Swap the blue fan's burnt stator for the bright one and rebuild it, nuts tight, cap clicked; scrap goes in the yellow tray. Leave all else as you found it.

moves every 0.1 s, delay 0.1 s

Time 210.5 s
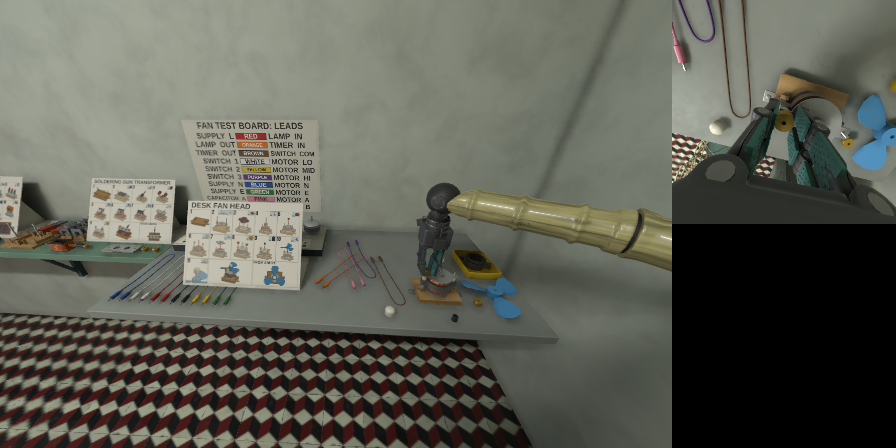C527 R574612393499600501597501475022e657551307

R499499500499553500500
R499499500499553500500e498494500
R500499500500552500500
R500499500500552500500
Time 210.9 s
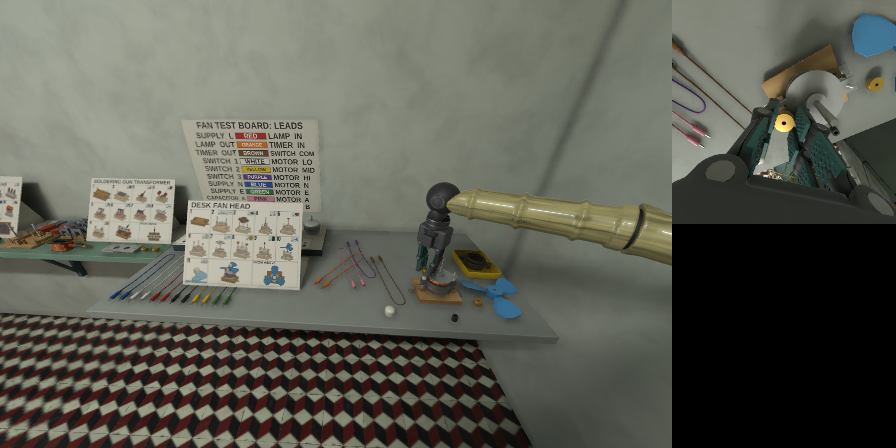C527 R573612393499600500559501420022e656549307

R500499500500552499500e498494500
R499499500500543499500
R499499500500522500500
R500499500500506500500
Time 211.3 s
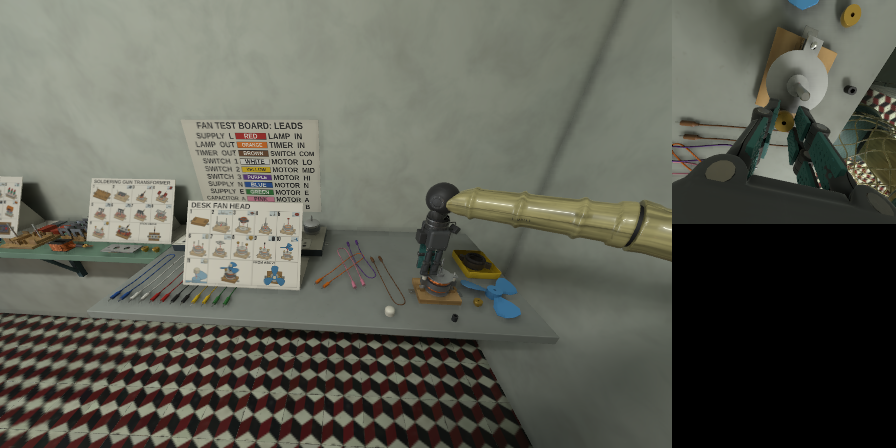C527 R573613393500600501496501400022e656546306

hold
hold
R500499500500479500510
R500499499500457500500
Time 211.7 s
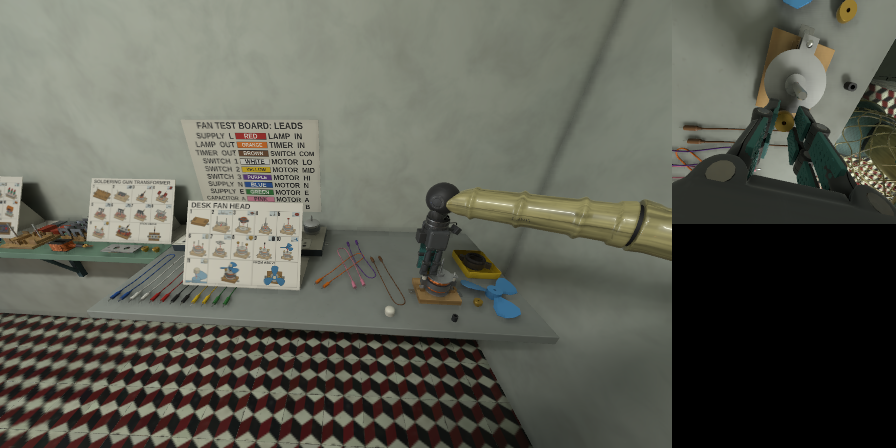C527 R574612393500600501507501400029e656547306

R499499499500448500500
R499500500500448500500e502508501
R499500500500448500500
R500500500500448500500
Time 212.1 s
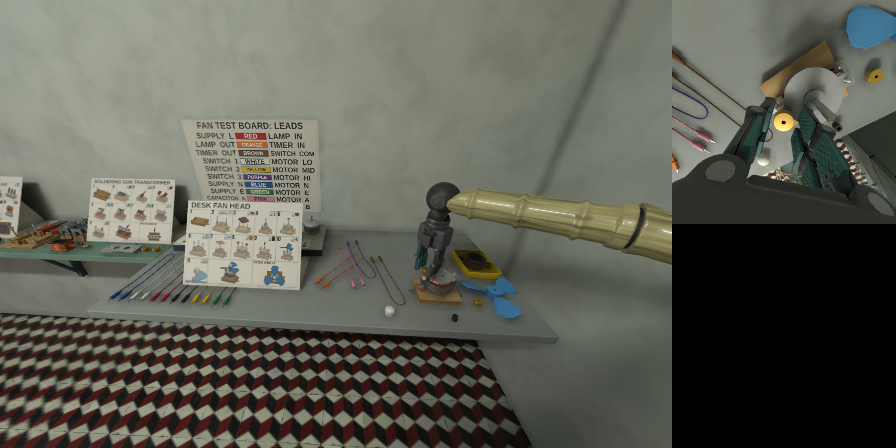C527 R574612393499600501568501427033e656548307

R500499499500449500500e502507501
R499499499500449500500
R499500500500448500500
R499501500500448500500
